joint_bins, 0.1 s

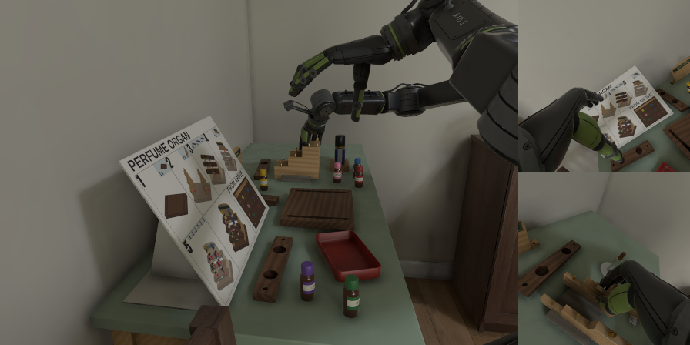R joints 63 53 -61 83 35 -95 109, 567 -452 857, 20 2 -98, 13 -99 0, 5, tips 15 36 124, 21 58 126, 4 56 126, -13 52 122, -28 53 109. L joints 92 39 -65 125 47 -91 73, 490 79 1103, 40 -12 -91, -91 10 -41, 96, tips 15 12 123, 21 -106 124, 4 -106 125, -13 -107 122, -28 -104 102. Torso joints 359. Base. Camera 491 733 1185, 19 -93 -31, -98 -18 -4

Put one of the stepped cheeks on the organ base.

131 129 130 130 129 124 126 0 128 128 128 127 127 127 128 128 128 128 128 128 128 128 128 128 128 128 128 128 128 128 255 128 128 128 128 128 128 128 128 128 128 128 128 128 128 128 128 128 128 128
